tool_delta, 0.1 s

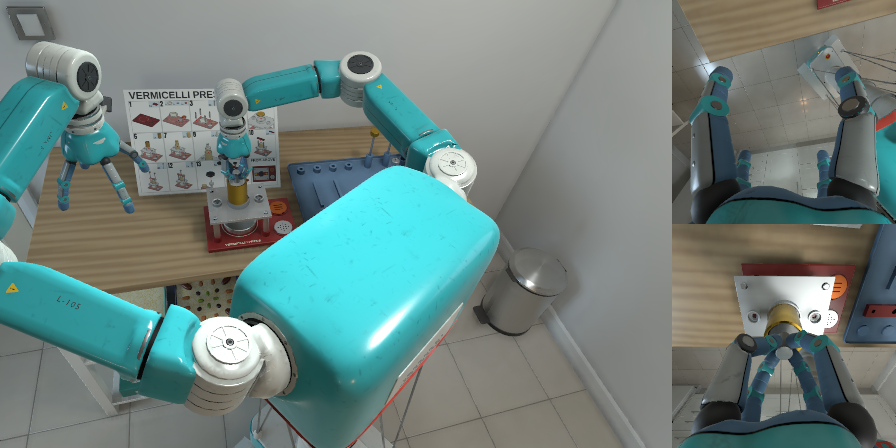R -167 766 858, 0 100 0, 87 0 -48, 13, tips 0 -12 123, 12 0 123, 0 14 123, -14 0 123. L -338 564 571, 0 100 0, 67 0 74, 126, tips 0 73 123, 73 0 123, 0 -73 123, -73 0 123. Base. Camera 973, 9 73 68, 99 -12 0

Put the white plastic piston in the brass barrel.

R500500506500500500487t500512494i485503492m498482490r514503493 L500500500 B500500500
